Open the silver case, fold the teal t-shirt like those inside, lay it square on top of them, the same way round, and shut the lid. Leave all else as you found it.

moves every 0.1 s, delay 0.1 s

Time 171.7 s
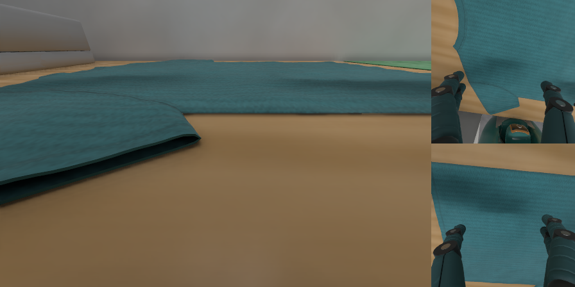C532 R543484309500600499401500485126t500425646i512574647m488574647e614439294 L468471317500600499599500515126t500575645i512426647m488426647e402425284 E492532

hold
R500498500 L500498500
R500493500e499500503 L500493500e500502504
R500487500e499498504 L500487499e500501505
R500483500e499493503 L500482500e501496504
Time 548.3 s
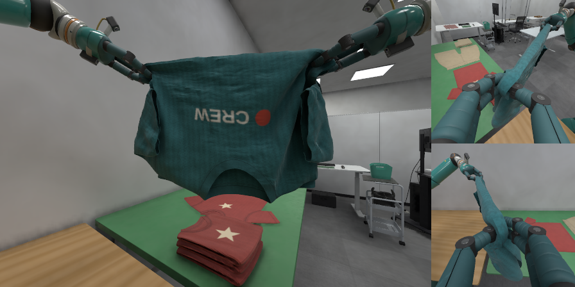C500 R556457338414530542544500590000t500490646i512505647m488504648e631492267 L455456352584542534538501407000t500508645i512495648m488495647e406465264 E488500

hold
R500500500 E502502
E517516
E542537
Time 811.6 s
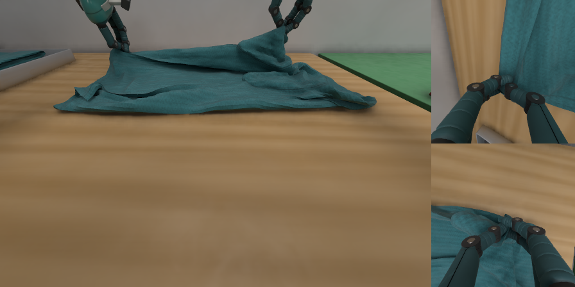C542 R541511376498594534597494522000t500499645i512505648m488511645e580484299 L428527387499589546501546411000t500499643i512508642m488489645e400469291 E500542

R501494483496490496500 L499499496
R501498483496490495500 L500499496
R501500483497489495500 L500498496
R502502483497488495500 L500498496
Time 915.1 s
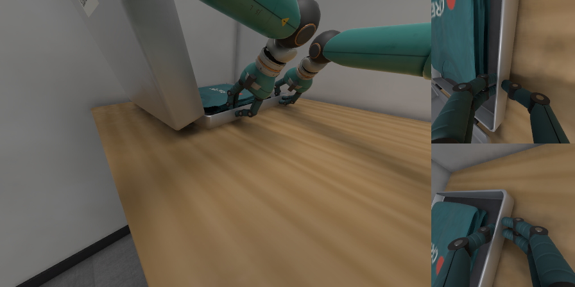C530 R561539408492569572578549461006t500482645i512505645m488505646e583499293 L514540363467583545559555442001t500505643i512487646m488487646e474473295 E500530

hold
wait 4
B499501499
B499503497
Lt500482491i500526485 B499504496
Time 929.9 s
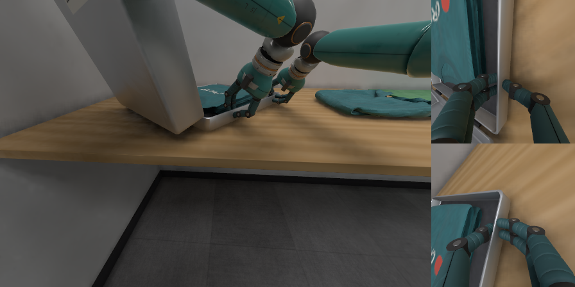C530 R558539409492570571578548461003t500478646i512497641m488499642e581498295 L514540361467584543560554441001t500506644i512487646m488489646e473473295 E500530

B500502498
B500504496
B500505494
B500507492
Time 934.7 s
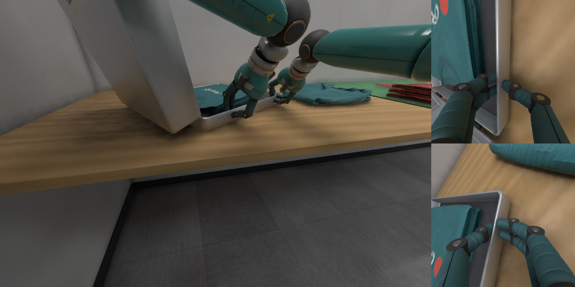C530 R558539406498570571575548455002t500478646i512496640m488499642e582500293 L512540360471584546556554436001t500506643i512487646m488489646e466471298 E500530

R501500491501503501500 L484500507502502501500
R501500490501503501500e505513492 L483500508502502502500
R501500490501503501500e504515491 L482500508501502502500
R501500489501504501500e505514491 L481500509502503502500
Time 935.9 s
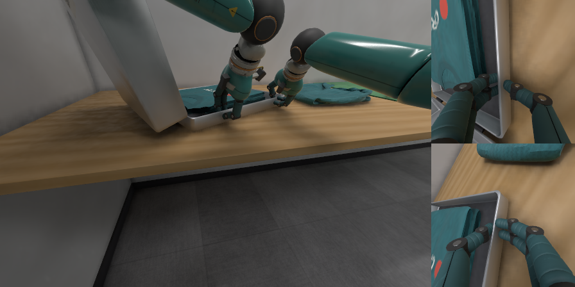C530 R556539397509570571567548444002t500478646i512495640m488499642e579511288 L504540358481585549545552428001t500508643i512488646m488492645e451467301 E500530

R500500487501504501500e500514490 L476501514503502503500
R499500487501504501500e501513491 L476501514503503503500
R499500487501504501500e501513491 L476501515503503502500
R499500486501504501500e498514490 L477501515503502502500
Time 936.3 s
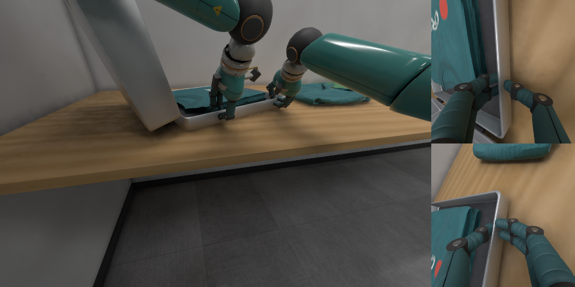C530 R555539394512570571564549441002t500478646i512495640m488499642e577514286 L501540358483585550541552425001t500509643i512488646m488492645e445466302 E500530

R499500486501505501500e495515489 L477501514503502502500
R499500486501505501500e494516489 L477501514503502503500
R499500486501504501500e494516489 L478501514503503503500
R499500486501504500500e493515489 L478501514504503502500
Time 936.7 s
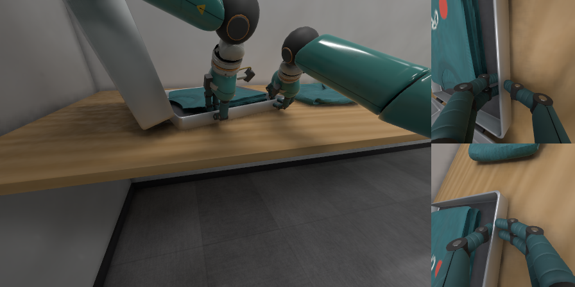C530 R553539390517570570560549437002t500478647i512495640m488499642e573519284 L498540357487585551535552422001t500509643i512489646m488492645e441465302 E500530

R499500485501504500500e493515489 L478501514504502502500
R499500485501504501500e493515489 L478501514503502502500
R499500485501504501500e492514489 L479501514503502502500
R499500485501504500500e492513489 L479501514503502502500
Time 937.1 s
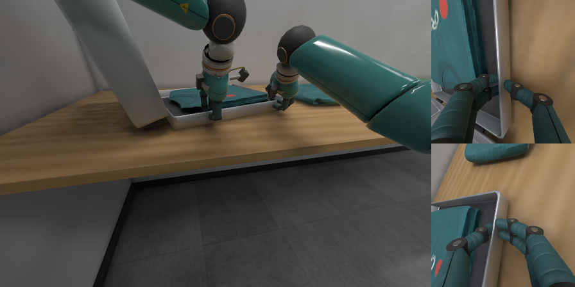C530 R552539386521570569556549433002t500477647i512495640m488499642e568523281 L494540357489585552532552421001t500509643i512489646m488492645e435464302 E500530

R499500485501504500500e492513489 L480501513504502502500
R499500486501504501500e492512489 L481501513504502502500
R499500485501504501500e492512489 L481501513503502502500
R499500485501504500500e492512489 L481501513503502502500
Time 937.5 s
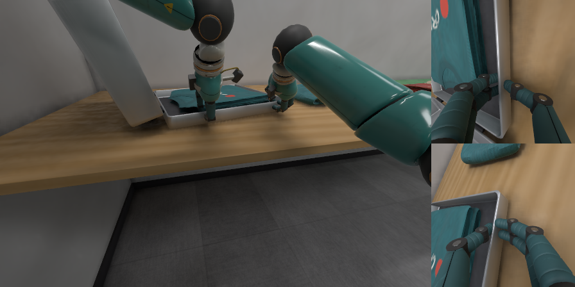C530 R551539382524570567553549430002t500477647i512495640m488498642e563526279 L491540356492585552527552419001t500509643i512489646m488492645e431463301 E500530

R499500485501504500500e492511489 L481501513503502502500
R499500486501504500500e492510489 L482501513503502502500
R499500486501503501500e492510489 L482501512503502502500
R499500486501503501500e492510490 L482501512504501502500
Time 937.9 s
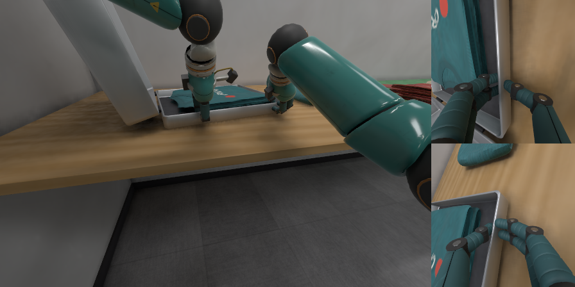C530 R549539379527570566549549428002t500477647i512495640m488498642e559528276 L489540356495585553523552418001t500508643i512489646m488492645e427462300 E500530

R499500487501503500500e493509490 L483501512504501502500
R499500487501503500500e493509490 L484501512503501502500
R499500487501503500500e493508490 L484501512503501502500
R499500488501503500500e494508491 L484500512503501502500
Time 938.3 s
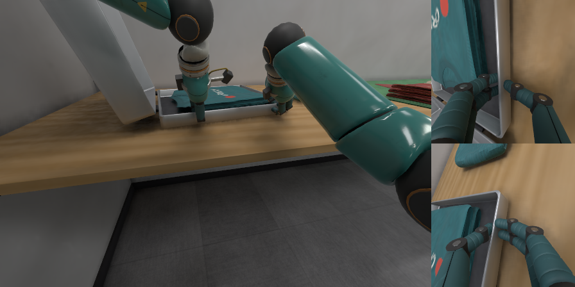C530 R548539376530570565547548426002t500477647i512495640m488498642e555530274 L487540356497584553520553418001t500508643i512489646m488492645e424462300 E500530

R499500488e494508491 L485500512503501502500
R500500489501502501500e495508491 L486501511
R500500490501503500500e496506491 L487500511503500501500
R501500491501502500500e498505493 L488500511
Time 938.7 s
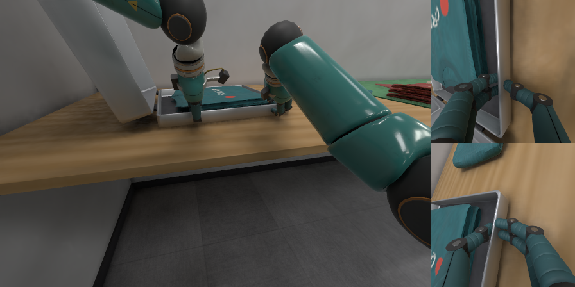C530 R547539374532570564545548425002t500477647i512495640m488498642e552531273 L485540355498585553518553417001t500508643i512489646m488492645e422461299 E500530

hold
hold
hold
hold
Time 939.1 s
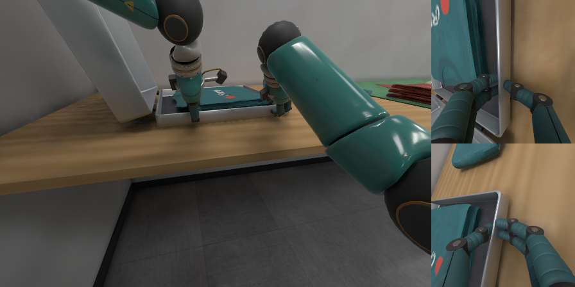C530 R547539373532570564544548424002t500477647i512495639m488498642e552531273 L484540356498584554518553417001t500508643i512489646m488492645e422461299 E500530

L493500511
hold
R505500499t500519493i500496498m500493496 L494500509t500486493i500511495m500510495
R504500500t500499500i500499500m500499500e497503496 L495500507t500501500i500501500m500501500
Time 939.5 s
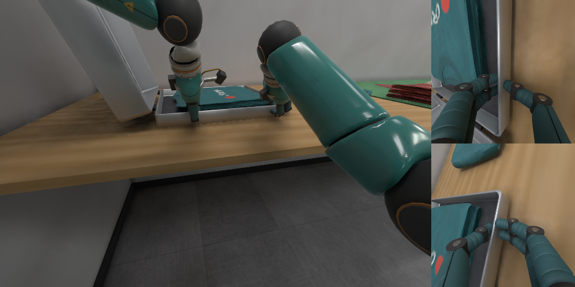C530 R547539372532570564544548424002t500477647i512495639m488498642e552531272 L484540356497584554518553417001t500508643i512489646m488491646e422461299 E500530

R504500501t500498500i500501500m500502500e494503496 L497500505t500502500i500499500m500499500
R503500502t500498500i500503501m500503501e493502496 L498500503t500503500i500497500m500498500
R500500502t500498500i500505501m500505501e493501497 L499501500t500503500i500496499m500497499
R498500502t500494499i500516503m500514502e492500498 L500501498t500509501i500492500m500490500
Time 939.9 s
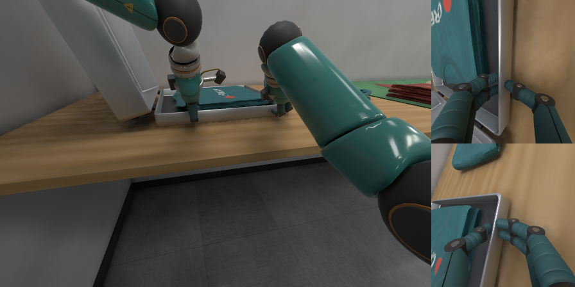C530 R547539373532570564544549425008t500474647i512498640m488500643e549531271 L483540356496583555518555418008t500512643i512486646m488489646e421461299 E500530

R498500502t500492499i500523505m500522503e493500499 Lt500516502i500488500m500485500
Rt500497499i500522505m500521503 Lt500513502m500487501
Rt500502499i500516504
Rt500505499i500509502m500508501 Lm500497501
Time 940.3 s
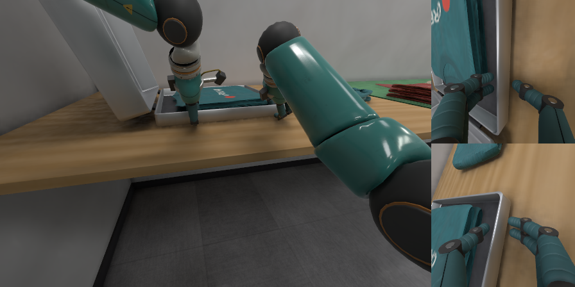C530 R547539374532569564544549425035t500469646i512521645m488522646e547531271 L483540356496583555518555419034t500526645i512475646m488475646e422461299 E500530

R500497500t500504500i500505501 L500497500m500499500
R500492500e495498501 L500492500
R500488500e491496502 L501487500
R500487500e491495502 L501486500
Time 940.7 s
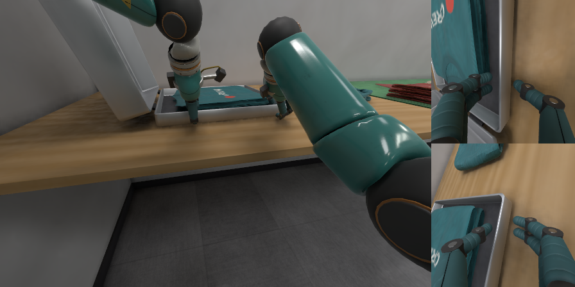C530 R547536374532569565544549425035t500473646i512525646m488525646e545530272 L484537356496583555518555419036t500526645i512474646m488474646e421459299 E500530

R500487500e491495502 L500487500
R500487500e491496503 L500488500
R500487500e491496503 L500487500
R500487500e491495503 L500486500
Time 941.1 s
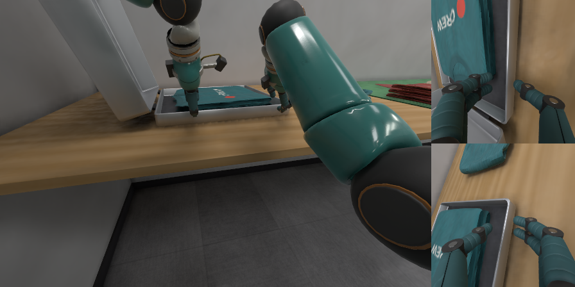C530 R547530374532569565544549425035t500473646i512525646m488526646e541528273 L484530356496583556518555419036t500527645i512474646m488474646e420456298 E500530

R499489500e493495502 L500489500
hold
hold
hold
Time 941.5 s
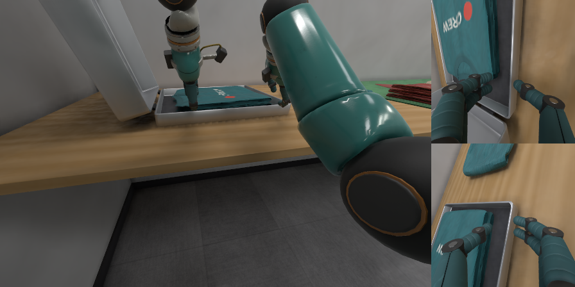C530 R547528374532569565544549425035t500473646i512525646m488526646e539527273 L484529356496583555518555419036t500527645i512474646m488474646e420454298 E500530

R500500500
R500500500500499500500t500496500i500505501m500504501 Lt500505500i500496500m500496500
R500498499499497499500t500493500i500508501m500507501 L501499499
R500497497499494498500i500507500m500507500 L502497499499500500500
R499496496499492498500 L503496498498500500500t500501500
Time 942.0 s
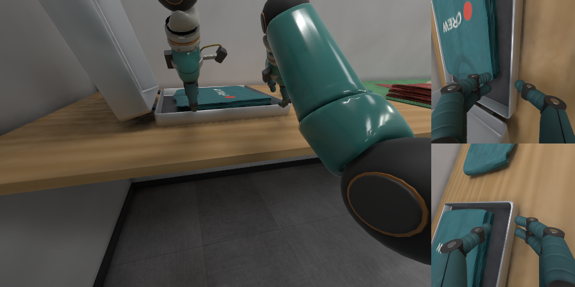C530 R547527373531569565547548426044t500469646i512530647m488530647e540528273 L484529356496583555518555418043t500531645i512471646m488471646e420454298 E500530

R499496496498492498500 L503496498498500500500
R499495496498491498500 L503496498498500500500
R498496495498490497500 L503496499498499500500
R498496494498490497500 L503496498498499500500
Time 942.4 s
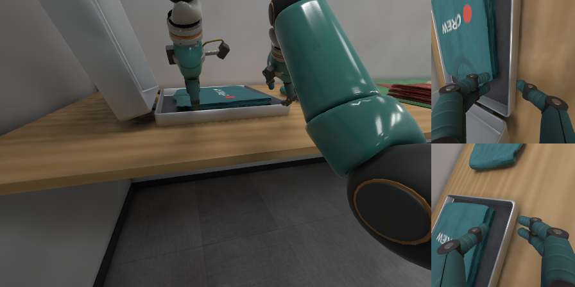C530 R546525371524570567559544433050t500466646i512533647m488533646e542529272 L485527355496585552519552417044t500531645i512470646m488470646e421453298 E500530

R498495494498490497500 L503496498498500500500
R498494494497489497500 L503496498498500500500
R498495494497488497500 L504495498498499500500
R499494494498488497500 L504494498497499499500
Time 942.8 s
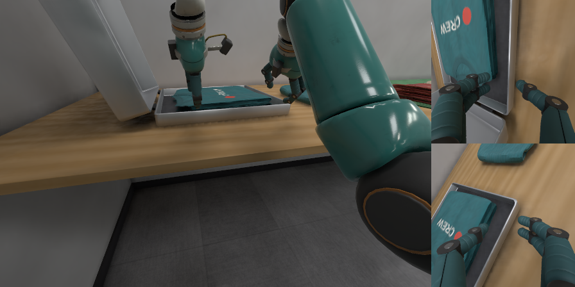C530 R545523368516571568572539442050t500466646i512533647m488533646e544530272 L487525354496587550519550415044t500531645i512470646m488470646e423452298 E500530

R498495493498488496500e511502501 L504495497497500499500
R497494492497487496500 L503495497497500500500
R497494492497486496500 L503495497497499500500
R497494492497486496500 L504495498
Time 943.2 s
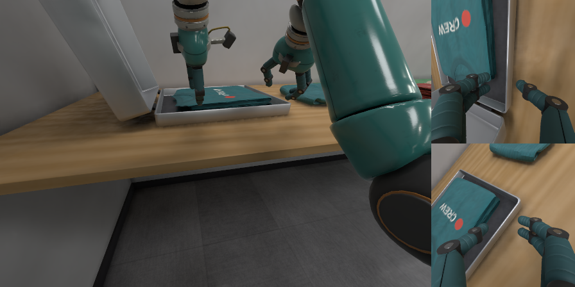C530 R543520365508573568584532456050t500466646i512533647m488533646e549530272 L488522353496589546520546413044t500531645i512470646m488470646e424451298 E500530

R497495491497486496500 L503495498498500500500
R497494491497486496500 L503495497497500500500
R497494491496486496500 L503494497497499500500
R497493491496485496500 L503494498497499500500
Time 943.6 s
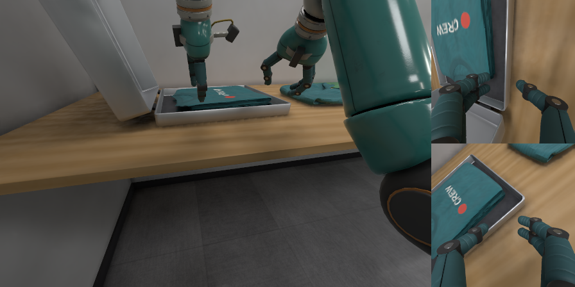C530 R542518361498575566593525474050t500466646i512533647m488533646e552530274 L490520351496590542521542412044t500531645i512470646m488470646e425450298 E500530

R496494490497484496500 L502494498497499500500
R496494490497484496500 L502495498496499500500
R496494490497485496500e511496505 L502495498496500499500
R496494490496484496500 L502495498497500499500
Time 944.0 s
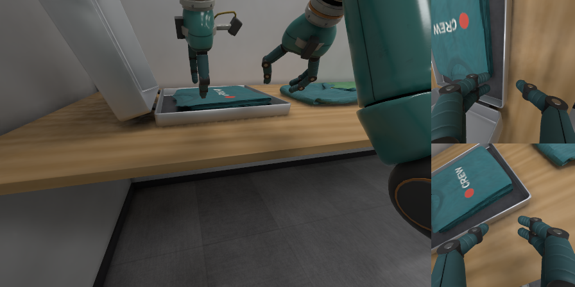C530 R540516356489579561598518495050t500466646i512533647m488533646e556529276 L491518350496593538522538410044t500531645i512470646m488470646e426449298 E500530

R496494489496484495500 L502495498497499500500
R495494489497484496500e513494507 L502495498497499500500
R495494489497484496500e536490508 L501496498497499500500
R496495489497484495500e544487509 L501496499497499500500
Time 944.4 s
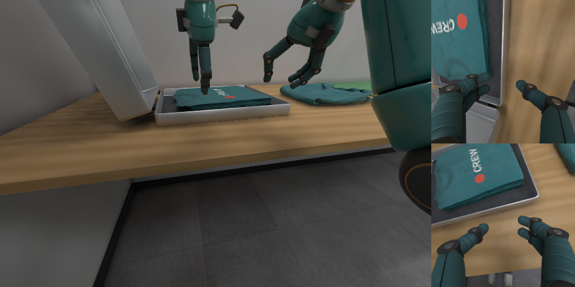C530 R538513352482582555598512516050t500466646i512533647m488533646e564526279 L491516350496594534523534409044t500531645i512470646m488470646e427448298 E500530

R497496488497484495500e537486507 L502495499496500500500
R495497488499483496500e529490504 L500496499496500500500
R494495488501483496500e525491501 L499495499497500499500
R494495487502484496500e523491500 L499496499497499499500
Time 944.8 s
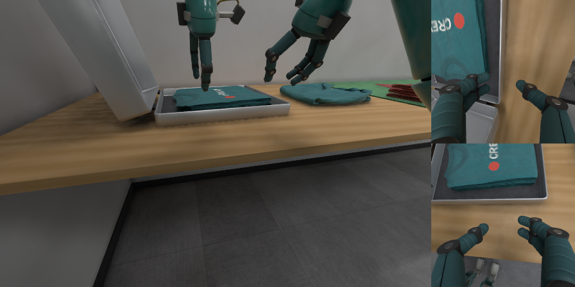C530 R536512347476585548592504539050t500466646i512533647m488533646e578521281 L492514349496596529524529407044t500531645i512470646m488470646e427448298 E500530

R495495487502484496500e523490500 L500495499496499499500
R495497487502483496500e522490500 L500496499496500500500
R494496487502483496500e521488501 L499496499496500500500
R494495486502484495500e521486501 L499495499497500499500
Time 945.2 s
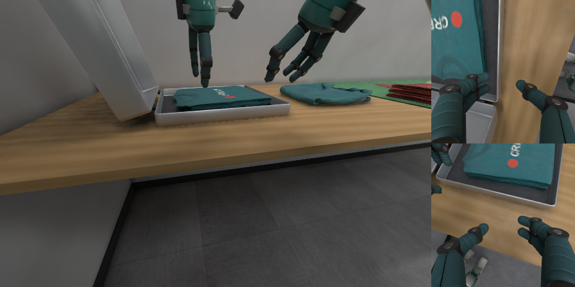C530 R533510340470585543578496563050t500466646i512533647m488533646e587516281 L491512348497597523525523406044t500531645i512470646m488470646e428447298 E500530

R494496486502484495500e520485501 L499496499497499499500
R494496486502484496500e519485501 L498496499496499500500
R494497486501484496500e518485501 L499497499496500500500
R494496486501485496500e517483501 L499497499497500500500
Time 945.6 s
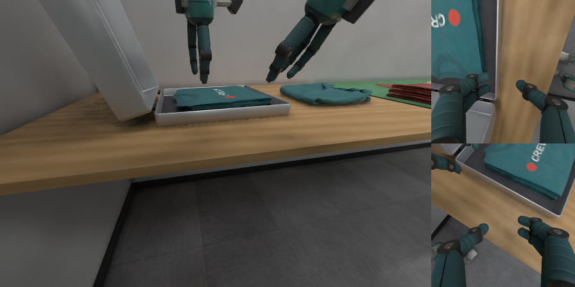C530 R530508333467586538561489579050t500466646i512533647m488533646e596510282 L491510348498598518525518405044t500531645i512470646m488470646e428447299 E500530

R493496486502485496500e516482501 L498497499497500500500
R493497486502485496500e515483501 L498497499497500499500
R494497486502485496500e514482501 L498497499496499499500
R494496487502486496500e513481501 L497496499497499500500
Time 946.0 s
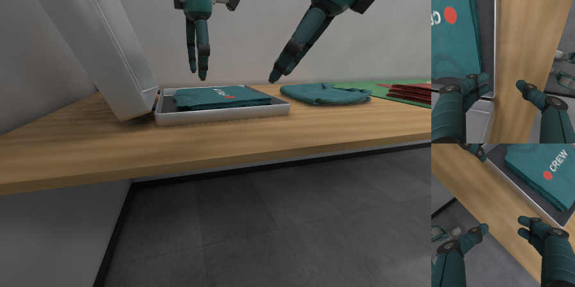C530 R528507328464587534543483589050t500466646i512533647m488533646e602502282 L490509347498599514526514404044t500531645i512470646m488470646e428447299 E500530

R494497487501486497500e511482501 L498497499497500500500
R493498486501486497500e506488502 L498498499497500499500
R494498487501487496500 L498498499497500499500
R494498487501488496500 L497497499497500500500
